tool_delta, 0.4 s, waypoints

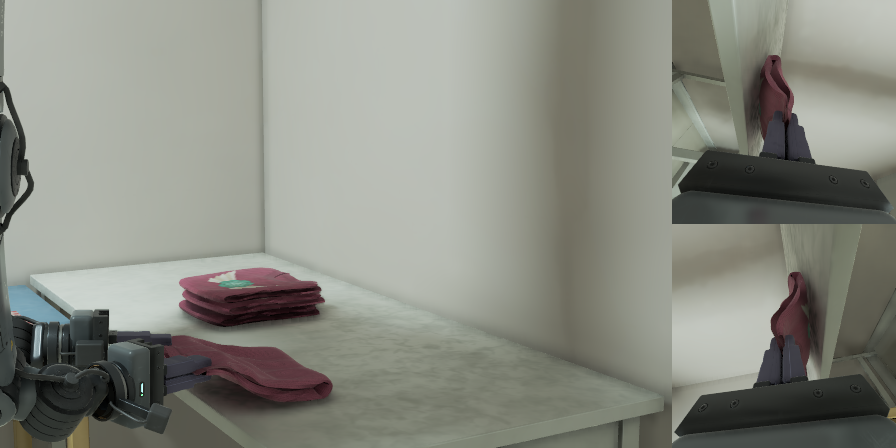R -177 379 1292, 67 3 75, -4 100 -1, 7. L -239 379 1403, 98 4 18, 4 -100 2, 7. Base. Camera 437, 0 15 99, 100 0 0

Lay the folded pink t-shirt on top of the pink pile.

R499399497452500516498 L499602497547499484498
